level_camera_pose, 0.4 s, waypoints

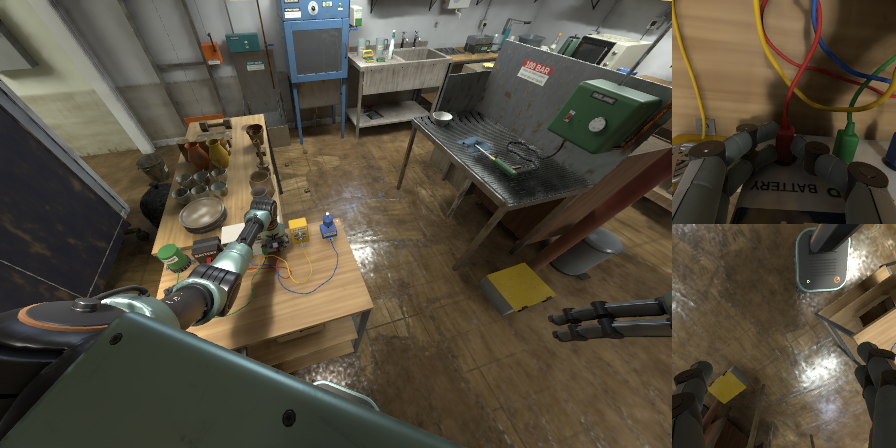R 391 336 71, 0 100 0, -95 0 31, 126, tips 0 -75 146, 12 74 147, -12 74 147. L -243 765 529, -2 100 7, -95 0 -30, 9, tips 0 14 143, 12 -12 146, -12 -12 146. Base. Camera 825, 0 76 65, 100 0 0
R598584268500600500405500531126t500500500i500500500m500500500 L439691382498600507405500470009t500500500i500500500m500500500 B500500500

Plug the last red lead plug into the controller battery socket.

R597584269500600500405500531126 L439691383497600508405500469000t500462473i500533480m500535479
